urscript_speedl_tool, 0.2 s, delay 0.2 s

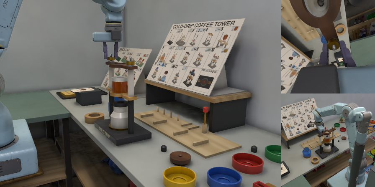R -100 64 969, 0 100 0, -95 0 -32, 27. Camera 1146, 0 21 98, 100 0 0

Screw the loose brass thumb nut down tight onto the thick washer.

speedl(in_tool([0.023, 0.003, 0.000, 0.00, 0.00, 1.92]), a=5)
rq_move(187)
